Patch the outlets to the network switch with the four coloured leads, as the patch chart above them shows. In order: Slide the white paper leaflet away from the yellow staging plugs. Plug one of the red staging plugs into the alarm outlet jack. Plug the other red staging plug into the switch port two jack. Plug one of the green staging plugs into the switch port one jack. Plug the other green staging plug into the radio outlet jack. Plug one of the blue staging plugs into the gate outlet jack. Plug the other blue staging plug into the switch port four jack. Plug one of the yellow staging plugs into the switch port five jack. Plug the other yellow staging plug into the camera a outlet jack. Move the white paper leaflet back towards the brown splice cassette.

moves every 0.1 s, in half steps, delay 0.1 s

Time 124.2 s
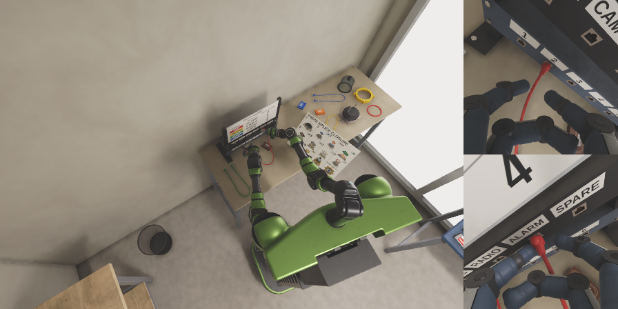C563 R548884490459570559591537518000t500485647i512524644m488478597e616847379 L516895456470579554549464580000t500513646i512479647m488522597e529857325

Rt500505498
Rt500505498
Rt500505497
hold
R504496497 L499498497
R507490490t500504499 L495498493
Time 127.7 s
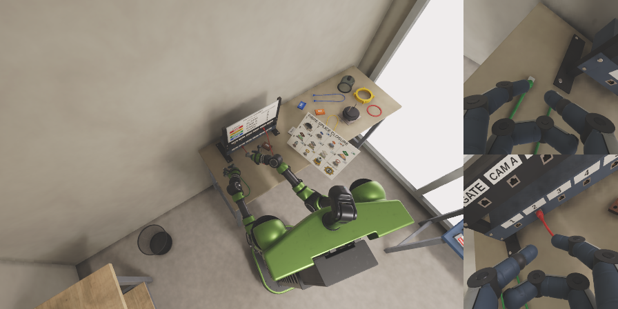C563 R520888445461569561592534521000t500488646i512521646m488478597e615870351 L481904423461570560557467575000t500513646i512479647m488522597e528875297

R501534498e497546505 L501532498e498548504
Re497530505 L501518498e498532504
hold
R503498499500500500500
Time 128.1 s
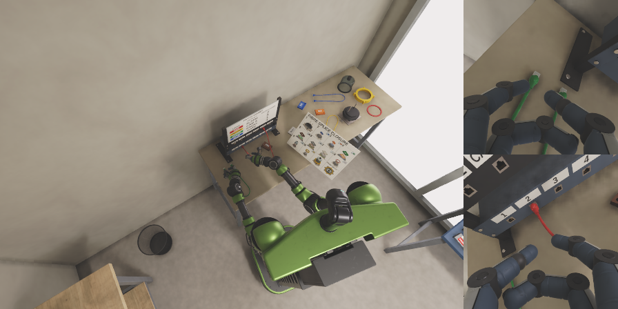C563 R520895445461569561592534521000t500488646i512521646m488478597e614878351 L481910423461570560557467575000t500513646i512479647m488522597e528883297

hold
hold
hold
L498506504
L494514508
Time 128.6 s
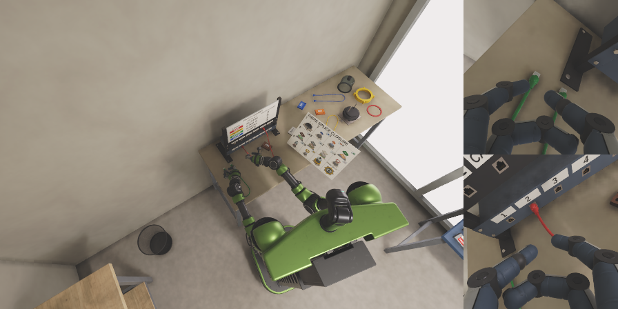C563 R521895445461569561592533521000t500488646i512521646m488478597e614879351 L481910423461570560557467575000t500513646i512479647m488522597e528884297

R501498498 L489524514
L483534516
L482538518502500501500
L482538518
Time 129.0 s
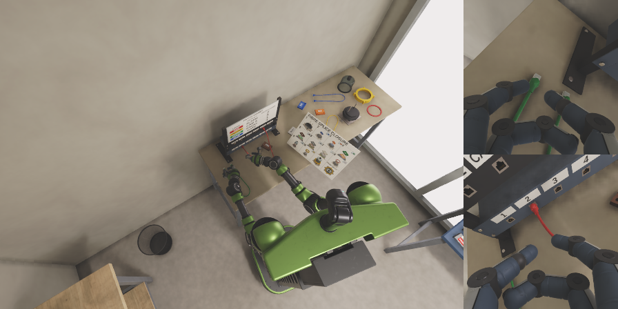C563 R521895445461569561592533521000t500488646i512521646m488478597e614879351 L479914426461570560557467575000t500513646i512479647m488522597e526883300

L487532514
L493526510
L497516505
L499510502
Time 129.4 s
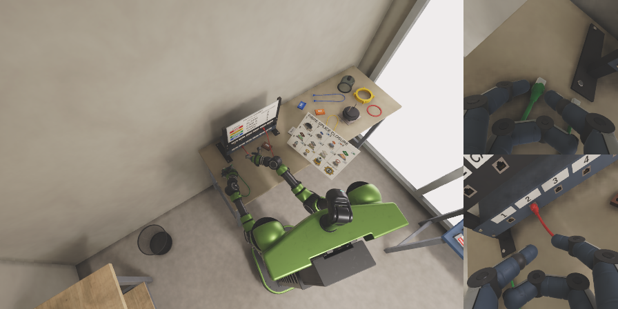C563 R520895445461569561592533521000t500488646i512521646m488478597e614879351 L476921429461569561557467575000t500513646i512479647m488522597e525883303

L500506500
hold
Li500498501
Li500497501
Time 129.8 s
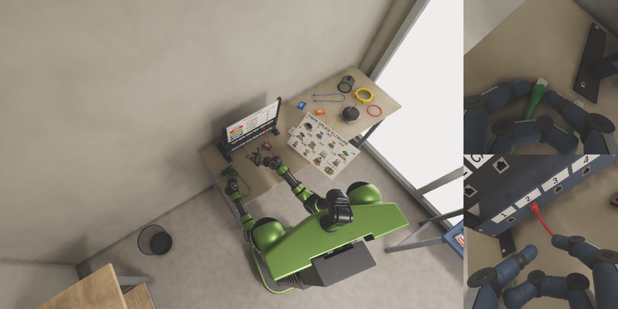C563 R521895445461569561592533521000t500488646i512521646m488478597e614879351 L476922429461569561557467575000t500513646i512480646m488522597e524883304

Li500495502
Li500507502
Li500521494
hold
hold
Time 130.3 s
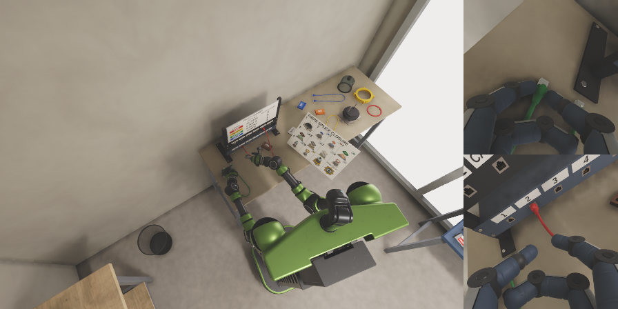C563 R521895445461569561592533521000t500488646i512521646m488478597e614879351 L476922429461569561557467575000t500513646i512486647m488522597e524883304

Lt500496498i500513495
Lt500492497
Lt500488495i500511496
Lt500485494
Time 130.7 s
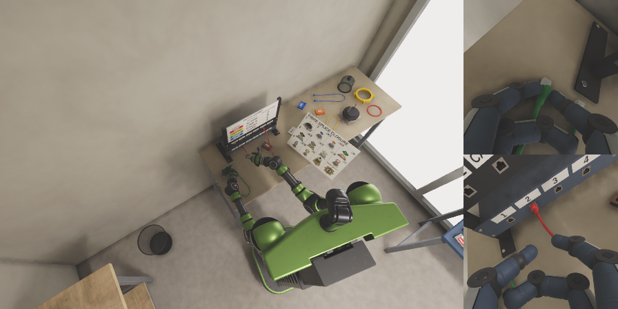C563 R521895445461569561592533521000t500488646i512521646m488478597e614879351 L476922429461569561557467575000t500516646i512492645m488522597e524883304

Lt500483493
Lt500482492
hold
hold
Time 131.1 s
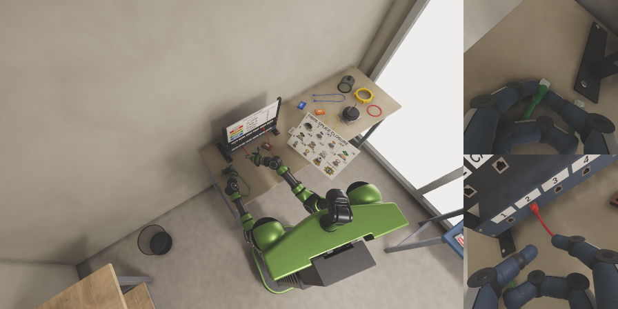C563 R521895445461569561592533521000t500488646i512521646m488478597e614879351 L476922429461569561557467575000t500511645i512489647m488522597e524883304

Lt500492499
Lt500491498
Lt500491498
Lt500490497
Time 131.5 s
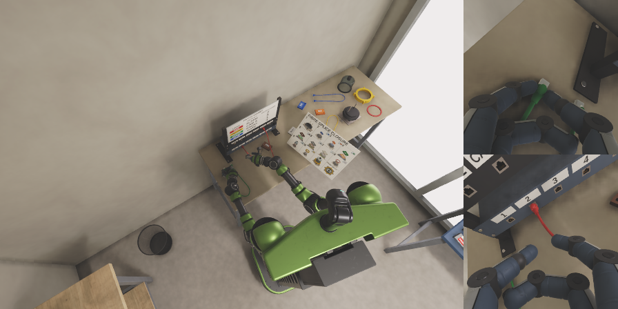C563 R521895445461569561592533521000t500488646i512521646m488478597e614879351 L476922429461569561557467575000t500511646i512488647m488522597e524883304

hold
hold
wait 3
R488506492 L501492498
R472516484 L497482496
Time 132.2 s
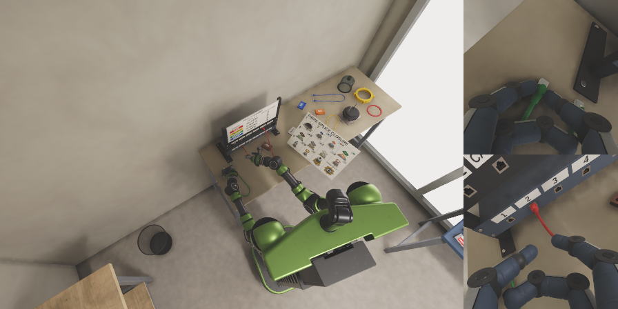C563 R521895445461569561592533521000t500488646i512521646m488478597e614879351 L476922429461569561557467575000t500510646i512487647m488522597e524883304

R448530470 L482468487500502500500
R427544458 L464460474501506498500
R412552448 L440458458503508499500
R404558445 L421460446502510501500
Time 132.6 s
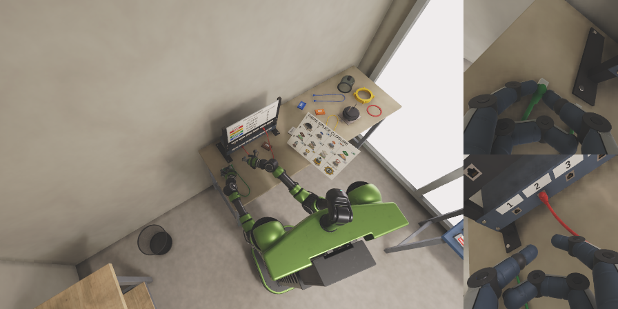C563 R514899442461569561592533521000t500488646i512521646m488478597e611878350 L474919428462569561558467574000t500510646i512487647m488522597e524883303

R410558448 L411464441502510501500
R420556455500498500500 L412466444502510501500
R443546466 L431474455502508501500
R466534479 L453482468502506501500
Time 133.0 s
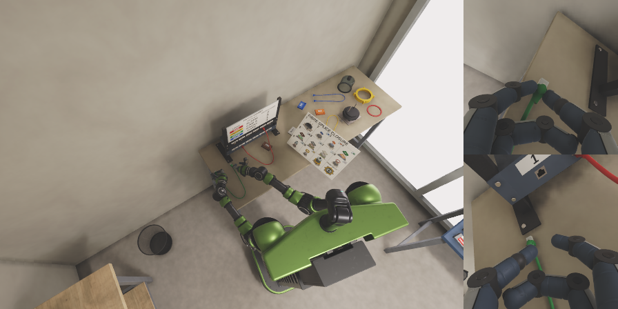C563 R496911432461569561592533521000t500488646i512521646m488478597e604876350 L459911418466568565563465570000t500510646i512487647m488522597e521883302

R487518489500500500500 L476488482
R498506495 L491492491499502502500
hold
L503498499
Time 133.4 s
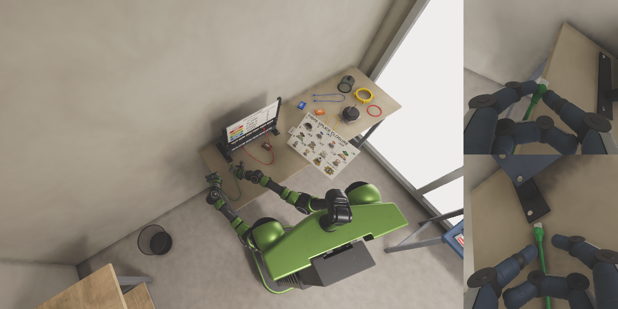C563 R491915430461570561592533521000t500488646i512521646m488478597e600874351 L452909414468568566565465568000t500510646i512487647m488522597e519882303

hold
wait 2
R502496501 L504498500
hold
hold
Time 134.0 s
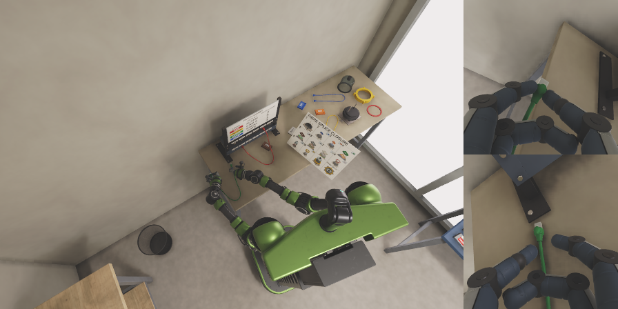C563 R491915430461570561592533521000t500488646i512521646m488478597e600874351 L452909414468568566565466568000t500510646i512487647m488522597e519882303

hold
R499500502500502500500
R495502506500506500500
R490506511498514499500
R486512515496518498500
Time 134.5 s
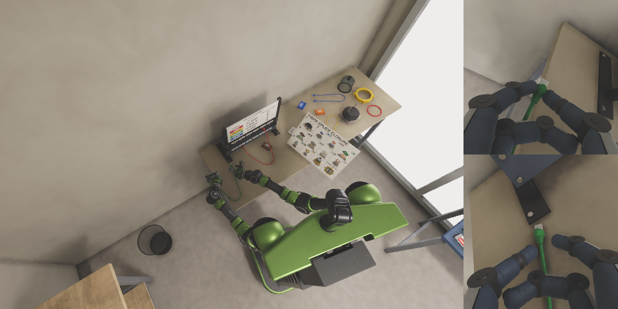C563 R491915431462570561592533520000t500488646i512521646m488478597e600874351 L452909414468568566565466568000t500510646i512487647m488522597e519882303

R484514519496520498500
R481512520496520498500
R483512516498518499500
R487512514498514499500
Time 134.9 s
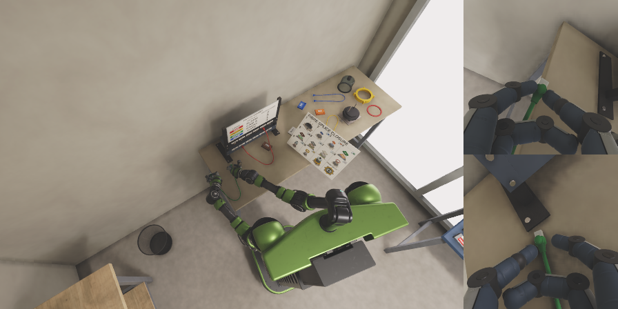C563 R487918434471572564595532507000t500488646i512521646m488478597e593870354 L452909414468568566565466568000t500510646i512487647m488522597e519882303

R493514510
R497514507499504502500
R501512503
R501508503500502500500
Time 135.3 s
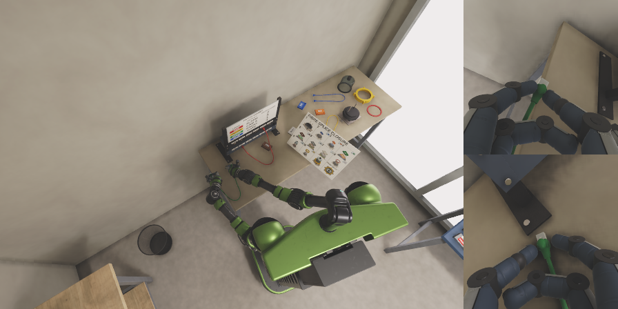C563 R486921436474572564595532502000t500488646i512521646m488478597e589867356 L452909414468568566565466568000t500510646i512487647m488522597e519882303

Ri500501501
Ri500503502
Ri500504503
Ri500506503
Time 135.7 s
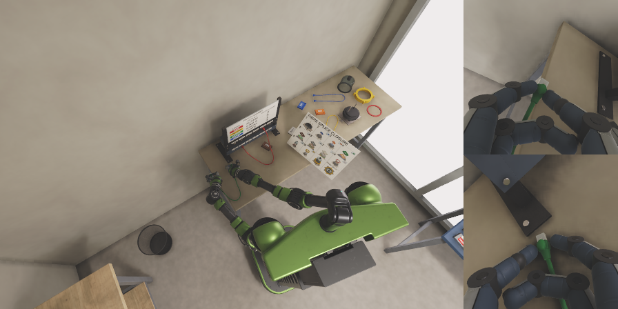C563 R485922437475572565595532501000t500488646i512520646m488478597e588866357 L452909414468568566565466568000t500510646i512487647m488522597e519882303

Ri500507503
Ri500495502
Ri500474489
hold
L503498499
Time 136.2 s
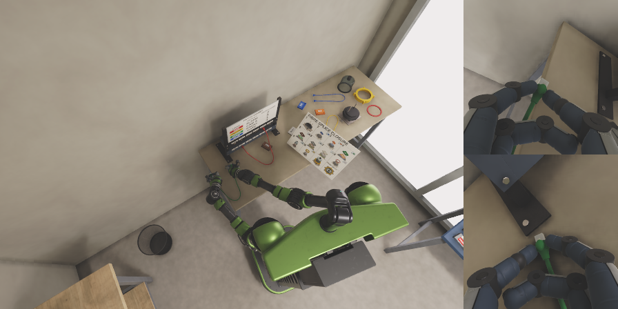C563 R486922437475572565595532501000t500487646i512514647m488478597e587866357 L452909414468568566565466568000t500510646i512487647m488522597e519882303

Rt500505498
Rt500510496i500487493
Rt500515493
Rt500520491
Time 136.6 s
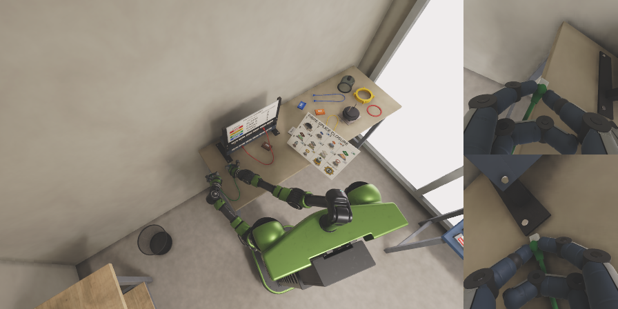C563 R486922437475572565595532501000t500483647i512506642m488478597e588866357 L452909414468568566565466568000t500510646i512487647m488522597e519882303

Rt500522489
Rt500524489
hold
hold
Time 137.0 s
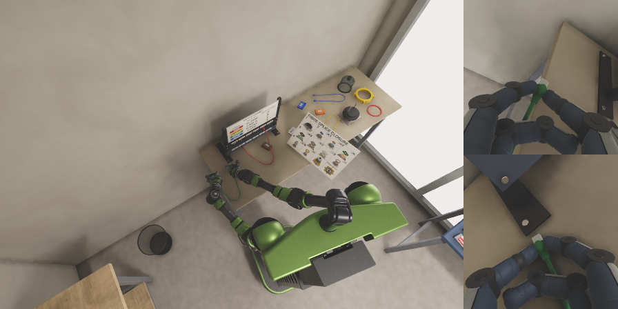C563 R485922437475572565595532501000t500489644i512511644m488478597e588866357 L452909414468568566565466568000t500510646i512487647m488522597e519882303

hold
Rt500505500
Rt500508499
hold
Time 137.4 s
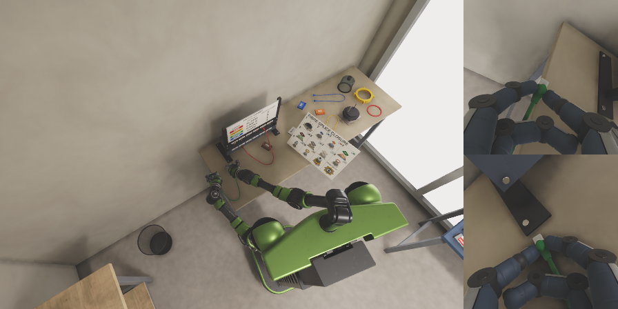C563 R485922437475572565595532501000t500489645i512511644m488478597e588866357 L452909414468568566565466568000t500510646i512487647m488522597e519882303

Ri500485493
hold
Rt500511497
Ri500486494
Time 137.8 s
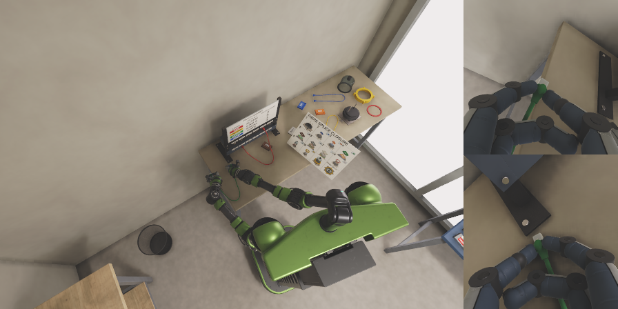C563 R486922437475572565595532501000t500488647i512510644m488478597e588866356 L452909414468568566565466568000t500510646i512487647m488522597e519882303

hold
hold
R503494499 L506486501502500501500
R503484499 L511468501505498504500
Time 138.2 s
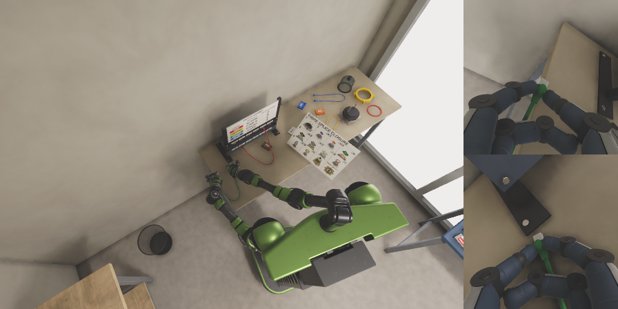C563 R486922437475572565595532501000t500488648i512510644m488478597e588866356 L452909414468568566565466568000t500510646i512487647m488522597e519882303

R504462500 L518440504509498509500
R507438503501498503500 L524414505514498513500
R515416505502496505500 L534396508517498515500
R520400510501494507500 L543388512520498514500
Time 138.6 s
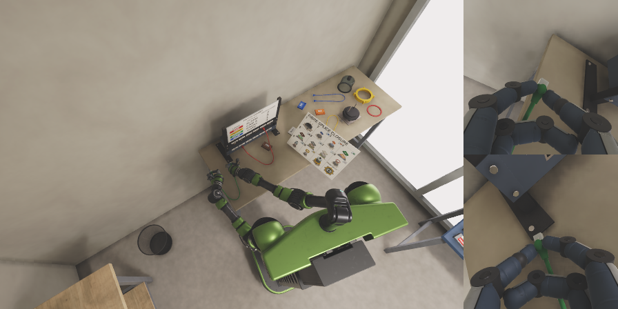C563 R486915437474572565595532502000t500488648i512510644m488478597e589867356 L455898415463562569566466566000t500510646i512487647m488522597e521883301

R523390511503492508500 L556392518520500514500
R526386515503488508500 L568402524519504511500
R532388517503486508500 L585422530516508508500
R536390522504484506500 L598440536513510504500
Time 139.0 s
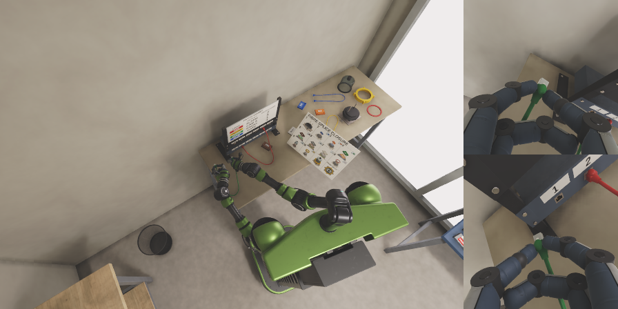C563 R489899439469570564593536506000t500488648i512510644m488478597e595870355 L463881418459552575569464563000t500510646i512487647m488522597e524883299

R549400528505484504500 L610462540509514500500
R562414537505484503500 L615478542505516498500
R575434547504484500500 L616490545504516497500
R587454555503484499500 L613500550502516496500
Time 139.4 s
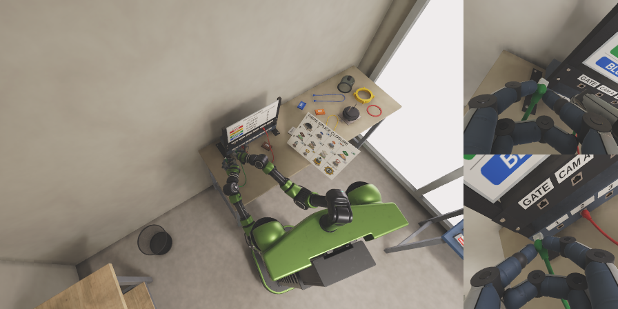C563 R498879445459567562591539518000t500488648i512510644m488478597e599871358 L484873426465547581574461554000t500510646i512487647m488522597e527883298

R595472561502484496500 L605516558498514495500
R598486563500484496500 L592532562495512493500
R600498564498484495500 L570552567488508492500
R600504564498482495500 L546572566484504492500
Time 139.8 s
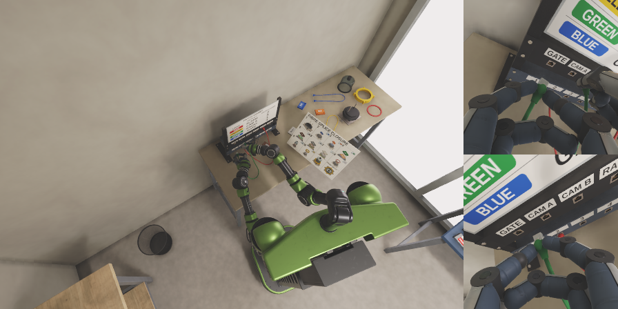C563 R515874456455568558589537527000t500488648i512510644m488478597e605872363 L502877437473549583577459549000t500510646i512487647m488522597e527883302

R600510564497480496500 L519590562480498490500
R598516563496480498500 L499602553478494491500
R593522560494480499500 L488604543478492491500
R585524554493482501500 L483596536478492491500
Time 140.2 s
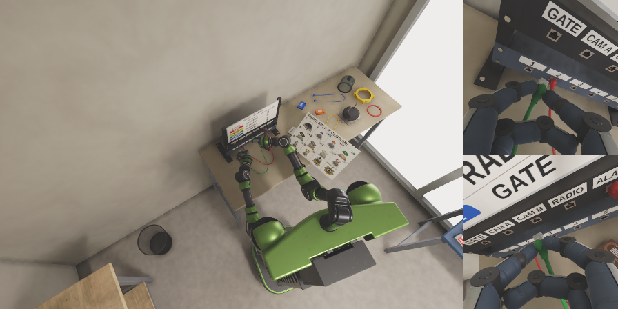C563 R532877468449569551586536537000t500488648i512510644m488478597e612870370 L505894448475561576574461555000t500510646i512487647m488522597e526881312

R567518541493484501500 L483574532483492494500
R545514526495490502500 L481550531488494497500
R523506511497494501500 L484526523
L488508516
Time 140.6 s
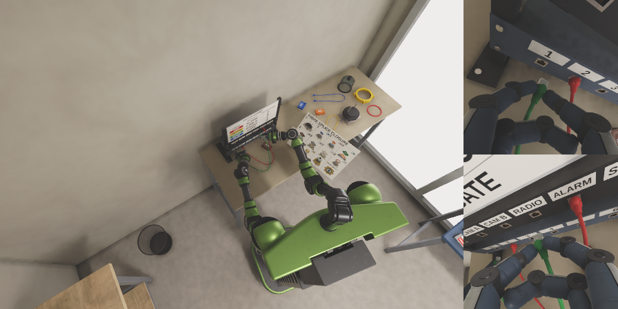C563 R543880475444571544582538543000t500488648i512510644m488478597e617867378 L502907454474569568570465562000t500510646i512487647m488522597e524879320

hold
R501498498 L497498501
hold
hold
hold
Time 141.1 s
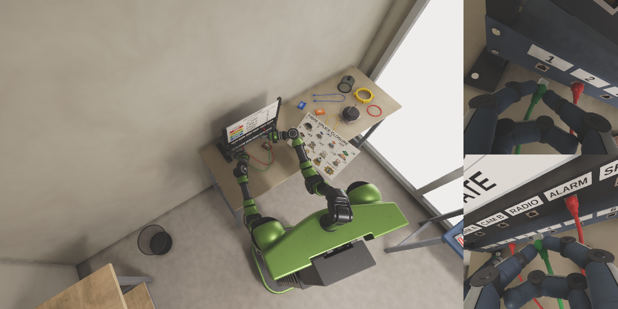C563 R544881475444571543582538543000t500488648i512510644m488478597e617867378 L501907456474569568570465562000t500510646i512487647m488522597e523878322

hold
R499498497 L499496497
hold
L499498497
R499500497
hold
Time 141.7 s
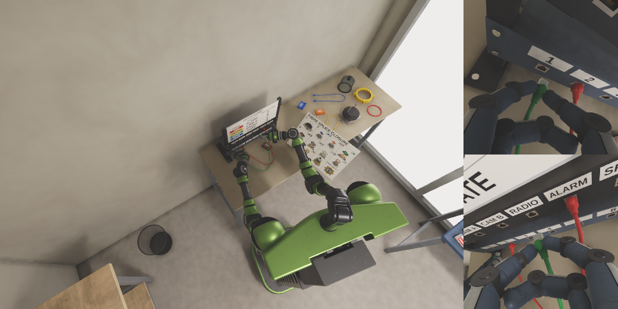C563 R544881475444571543582538543000t500488648i512510644m488478597e617867379 L500907456474569568570465562000t500510646i512487647m488522597e523878323

hold
L496496494498500499500
L493496492
L491496496
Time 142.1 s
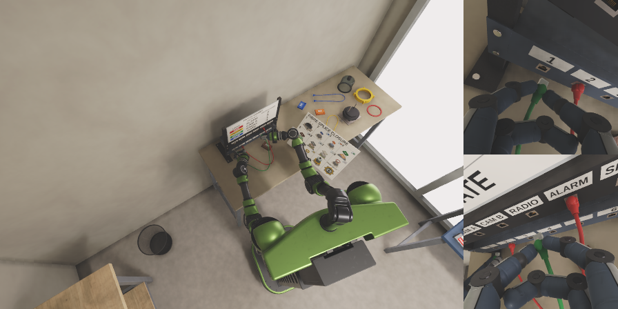C563 R544881475444571543582538543000t500488648i512510644m488478597e617867378 L500907455474569567570465562000t500510646i512487647m488522597e523878322

L493498501
hold
L497498501
hold
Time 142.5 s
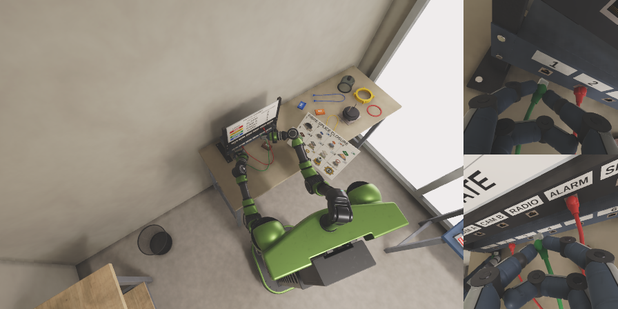C563 R544881475444571543582538543000t500488648i512510644m488478597e617867378 L499907455475570567570465562000t500510646i512487647m488522597e523878323

hold
L501498498
hold
L498498504
L496498509
L495498511
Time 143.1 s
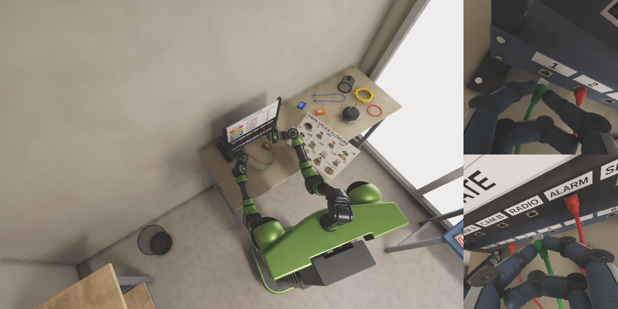C563 R544881475444571543582538543000t500488648i512510644m488478597e617867378 L498907456475570567570465562000t500510646i512487647m488522597e522877323

L496500509
L497498505
L496498503
hold
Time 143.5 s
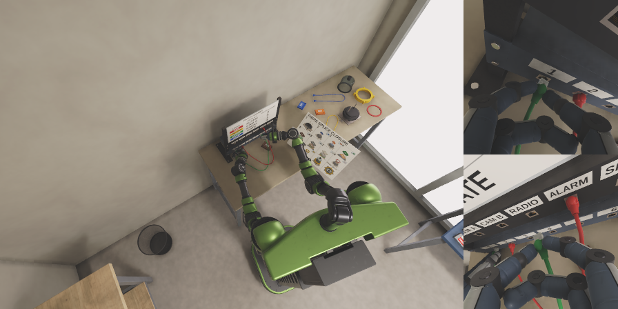C563 R544881475444571543582538543000t500488648i512510644m488478597e617867378 L498907458475570567570465563000t500510646i512487647m488522597e522877325

hold
L499498497
hold
L497498496
L496498498500498500500
